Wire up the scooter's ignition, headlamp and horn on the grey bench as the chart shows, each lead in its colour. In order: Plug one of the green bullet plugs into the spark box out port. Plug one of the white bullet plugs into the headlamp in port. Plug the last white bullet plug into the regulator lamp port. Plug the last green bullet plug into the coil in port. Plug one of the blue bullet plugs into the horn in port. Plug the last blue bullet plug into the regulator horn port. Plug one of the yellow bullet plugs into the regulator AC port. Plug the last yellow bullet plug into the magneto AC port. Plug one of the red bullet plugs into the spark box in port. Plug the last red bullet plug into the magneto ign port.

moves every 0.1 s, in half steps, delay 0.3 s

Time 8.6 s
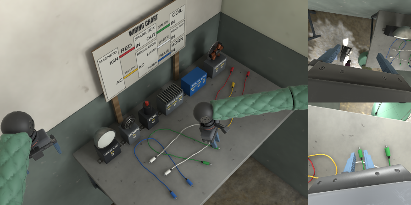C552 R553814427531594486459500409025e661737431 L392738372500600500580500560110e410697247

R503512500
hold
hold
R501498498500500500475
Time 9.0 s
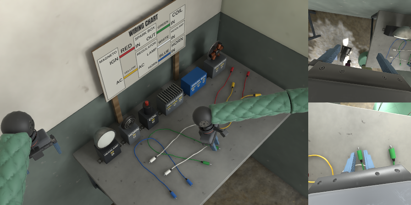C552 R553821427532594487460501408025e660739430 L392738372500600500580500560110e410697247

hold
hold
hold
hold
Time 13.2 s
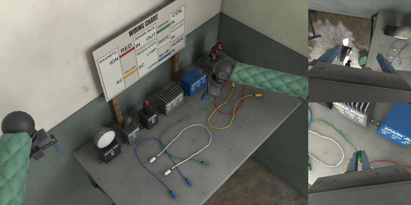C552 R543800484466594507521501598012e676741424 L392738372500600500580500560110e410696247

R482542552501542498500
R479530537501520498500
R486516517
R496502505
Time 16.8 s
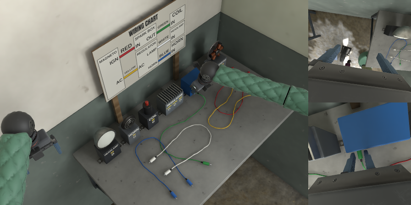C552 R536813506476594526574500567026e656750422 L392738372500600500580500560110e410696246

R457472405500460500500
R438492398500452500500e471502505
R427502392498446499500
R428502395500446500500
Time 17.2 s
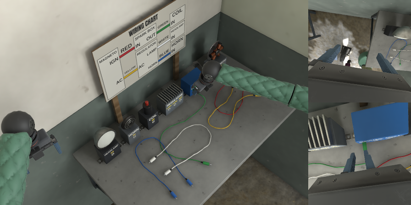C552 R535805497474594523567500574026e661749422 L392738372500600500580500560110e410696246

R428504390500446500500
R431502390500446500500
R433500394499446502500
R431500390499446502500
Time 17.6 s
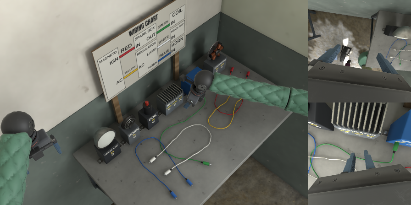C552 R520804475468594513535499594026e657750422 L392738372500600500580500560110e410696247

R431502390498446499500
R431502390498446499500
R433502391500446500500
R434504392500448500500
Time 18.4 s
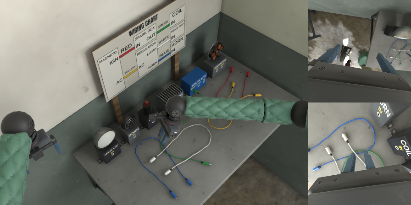C552 R489806429469594486457499591026e633753421 L392738372500600500580500560110e410696247

R492512481500486500500
hold
hold
hold
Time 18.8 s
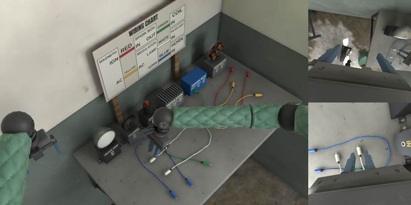C552 R481811415474594478434499575026e622754419 L392738372500600500580500560110e410696247

R503510500
R501522498500502500500
R501530498
R503532500
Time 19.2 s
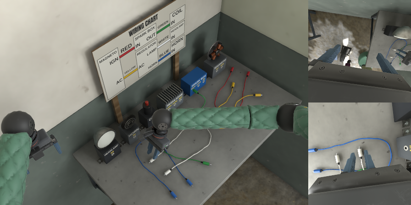C552 R480812414474594477433499574026e621754419 L392738372500600500580500560110e410696247

R504530498
R504526498500502500500
hold
R503502500
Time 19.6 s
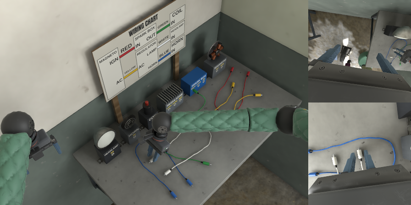C552 R480818414474594477433500574026e621756417 L392738372500600500580500560110e410696247

hold
R503498500500500500474
hold
hold
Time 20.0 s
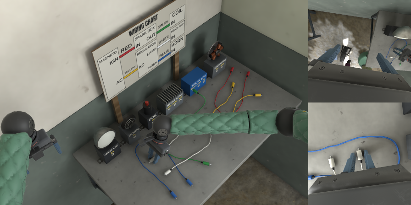C552 R480822414474594478434500575026e621758416 L392738372500600500580500560110e410696247

hold
hold
hold
hold
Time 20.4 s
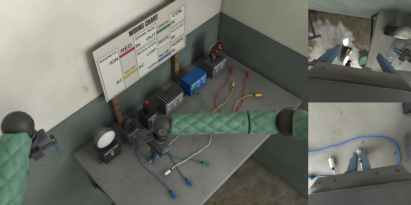C552 R480822414474594477434500575012e621758416 L392738372500600500580500560110e410696247

hold
R497476498
R488454496500504500500
R471442492500524500500
R454444487500546500500e459500491
R446460485500562500500
R447478489500568500500
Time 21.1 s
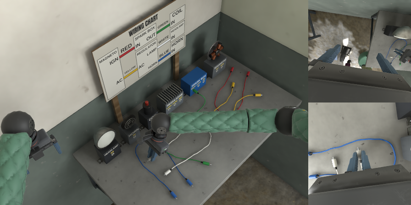C552 R478816413474594478436500577012e620757416 L392738372500600500580500560110e410696247

R450492489500570500500
R450492489502574501500
R453494489502574501500
R452492490502572501500
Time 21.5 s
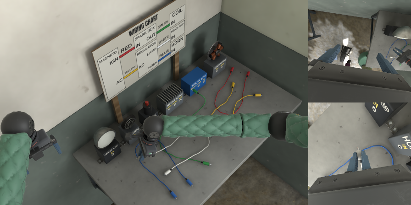C552 R466809411467594492477501597012e613759412 L392738372500600500580500560110e410696247

R452494490500572500500
R452498490500570500500
R447504499502568501500
R445512508502562501500
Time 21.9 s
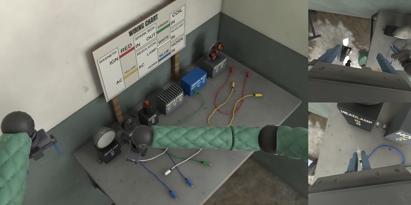C552 R455808409467594510530501596012e602765402 L392738372500600500580500560110e410696247

R455518515502542501500
R468518521500520500500
R485512516500506500500
hold
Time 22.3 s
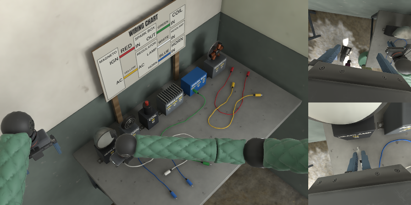C552 R444811410475594523570501572012e586767389 L392738372500600500580500560110e410696247

hold
hold
hold
hold
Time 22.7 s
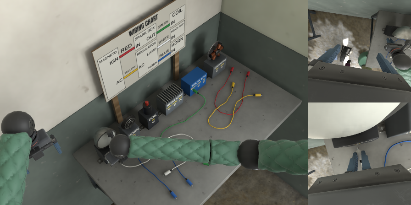C552 R441813412477594525573500568012e581766387 L392738372500600500580500560110e410696247

R500496500
hold
hold
hold
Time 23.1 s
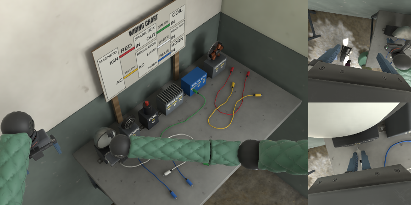C552 R440813412477594525573500568012e580766387 L392738372500600500580500560110e410696247

R506496502502502501500
R508496503503502502500
R503498505503502502500
R498498506
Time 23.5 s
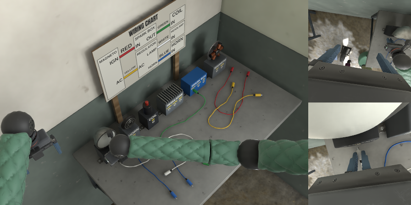C552 R440813412477594525573500568012e580766387 L392738372500600500580500560110e410696247

R494496508
R494496511
R491496511502500501500
R490496513503500502500
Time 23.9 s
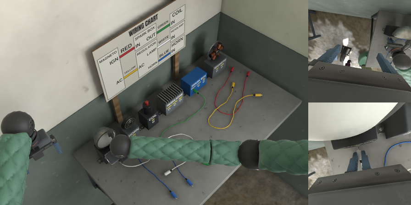C552 R440813414476593527574500567012e581766387 L392738372500600500580500560110e410696247

R485496519505500504500
R481496524507500508500e472480506
R483496522
R484496520
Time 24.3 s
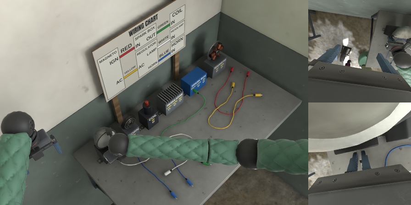C552 R438814416476593527574500567012e579765387 L392738372500600500580500560110e410696247

R493496512503500502500
R499494504500500500500
R503494500498500499500
R505494497
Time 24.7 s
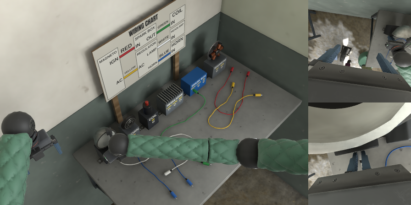C552 R438814416475593528574500567012e578764387 L393738372500600500580500560110e410697248

hold
hold
hold
hold
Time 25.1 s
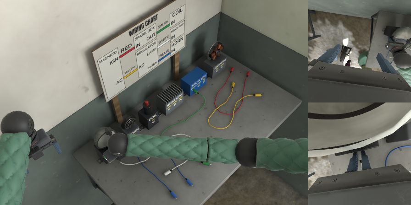C552 R438814416476593527574500567012e578764388 L392739373500600500580500560110e410697247

R504496498
hold
hold
hold
R504496498500500500514
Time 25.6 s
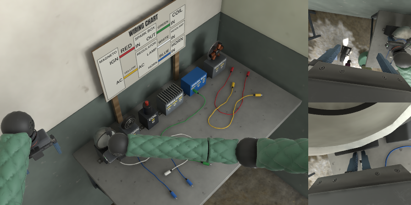C552 R438814416476593527574500567012e579764388 L392738372500600500580500560110e410696247

hold
hold
hold
R503496500
R509480492
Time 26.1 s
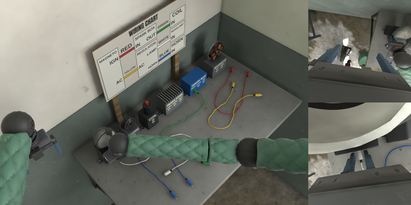C552 R438813416476593527574500567026e579764388 L392738372500600500580500560110e410696247

R519460482498498499500
R547454473498480499500
R576460468500460500500
R596482469500442500500
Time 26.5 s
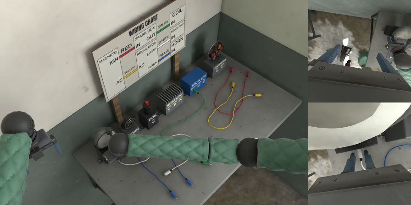C552 R439811415476593527574500568026e579764388 L392738372500600500580500560110e410696247

R601500472498430499500e604502559
R604514475498424499500
R603514476498424499500
R602516474498424499500
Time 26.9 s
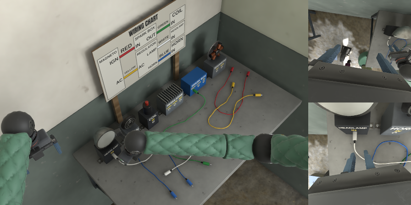C552 R455805408469593518548499588026e595768394 L393738372500600500580500560110e410696247

R605514473498424499500
R604514475498426499500
R600512477500430497500
R582510480498444499500
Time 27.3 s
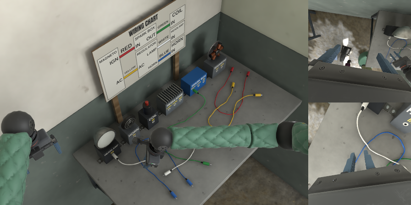C552 R476809402465594499495499600026e620766406 L392738372500600500580500560110e410697247

R555506488498462499500
R533504493498476499500
hold
hold
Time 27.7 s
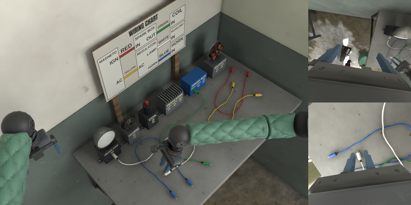C552 R494811397469594484452499588026e637760414 L392738372500600500580500560110e410696247

hold
hold
hold
hold
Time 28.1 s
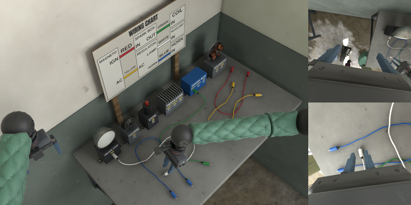C552 R497812397471594481446500584026e639759416 L392738372500600500580500560110e410697247

R504498501
hold
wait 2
R503508500
R501522498
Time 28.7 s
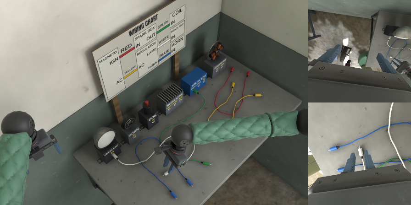C552 R497812397471594481446500584026e640759416 L392738372500600500580500560110e410697247

R501530498
R500532500
R500530500502498501500
R501526498
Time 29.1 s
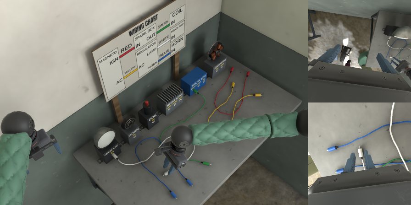C552 R497815397471594481446500584026e639759415 L392738372500600500580500560110e410697247

R501512498
R503502500
hold
R506498499500500500474
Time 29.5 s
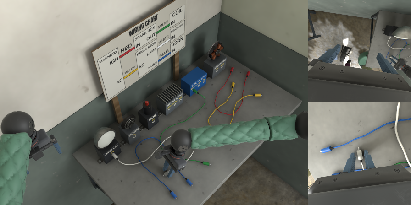C552 R496821397471594482445500584026e639761413 L392738372500600500580500560110e410697247

hold
R503498500
hold
hold
hold
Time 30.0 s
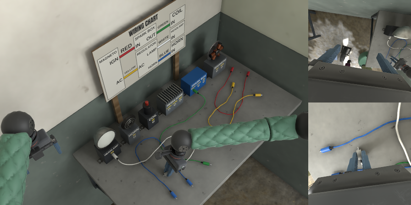C552 R496822397471594482445500584012e639761413 L392738372500600500580500560110e410697247

R503476505
R505456517500504500500
R510442546500520500500
R516442574500536500500
R522458601500554500500
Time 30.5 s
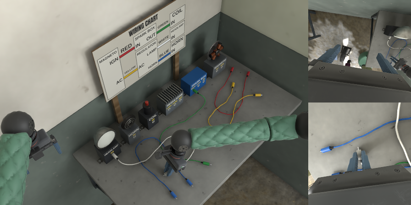C552 R496820398471594482446500584012e639761414 L392738372500600500580500560110e410697247

R523482613500566500500
R524492618502570501500
R524494618502570501500
R526494619502572501500
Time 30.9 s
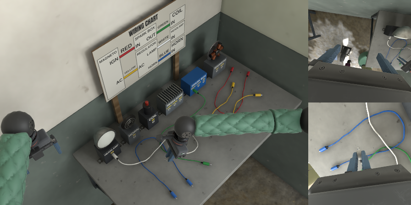C552 R499810412468594489468500595012e644758417 L392738372500600500580500560110e410697247

R527494621500574500500
R529494622500572500500
R526496619502570501500e474502500
R515504611503560500500
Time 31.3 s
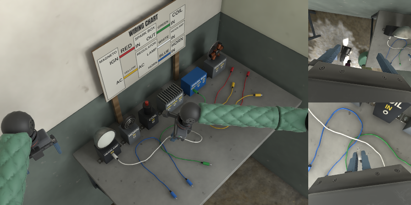C552 R504809437466594506519500598012e649759415 L392738372500600500580500560110e410697247

R502514601501548498500
R491520569500528500500
R485520542502512501500
R489512517
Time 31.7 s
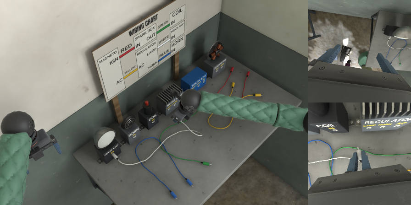C552 R509809463473594522564500577012e646760415 L392738372500600500580500560110e410697247

R496502505
R503496500500500500500
hold
hold
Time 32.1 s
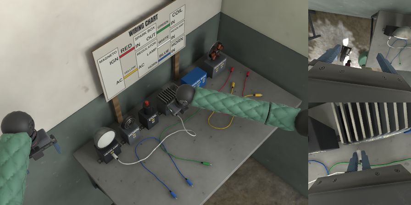C552 R507813473477594525574500568012e639760415 L392738372500600500580500560110e410696247

hold
hold
R499498502
R495498503501500498500
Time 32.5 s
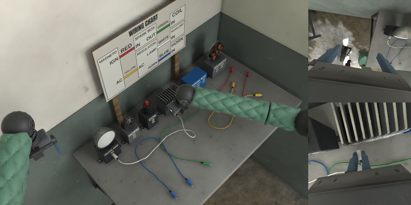C552 R507813473477594525574500568012e639760415 L392738372500600500580500560110e410696247

R492498507
R493498509
R491498511
R489496514502500504500
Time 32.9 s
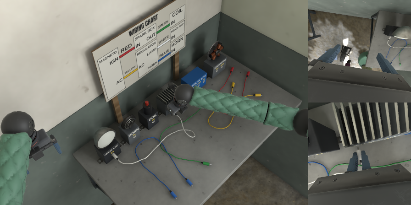C552 R506813474477594525574500568012e638760415 L392738372500600500580500560110e410696247

R482498519505500507500
R480500522507500508500
R481500521
R484500520
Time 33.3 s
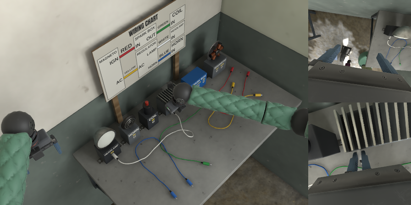C552 R504813476477594526574500568012e635759415 L393738372500600500580500560110e410696247

R490498513503500502500
R499498504502500501500
R503498500500498500500
R504498495
